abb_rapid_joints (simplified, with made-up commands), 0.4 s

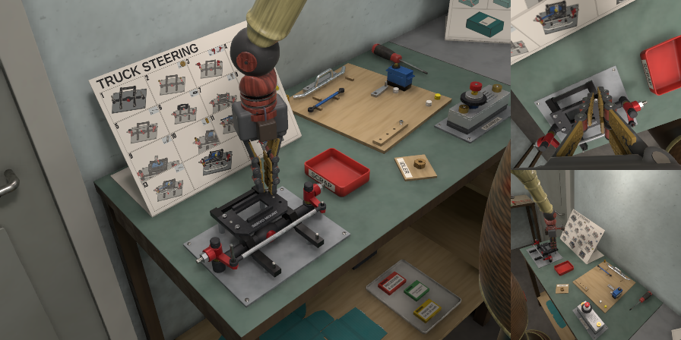R joints -36 30 39 82 0 29 -127, 499 341 960, 0 0 -100, -29 -96 0, 8. Torso joints 415. Base. Camera -200 773 1621, 68 -40 -61, -55 -83 -7
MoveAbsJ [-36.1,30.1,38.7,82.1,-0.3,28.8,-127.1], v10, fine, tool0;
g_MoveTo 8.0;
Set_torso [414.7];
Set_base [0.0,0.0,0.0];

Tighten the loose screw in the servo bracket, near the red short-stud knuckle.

MoveAbsJ [-36.1,29.5,39.1,82.8,-0.1,28.5,-72.1], v20, fine, tool0;
g_MoveTo 7.7;
Set_base [0.2,0.1,0.0];
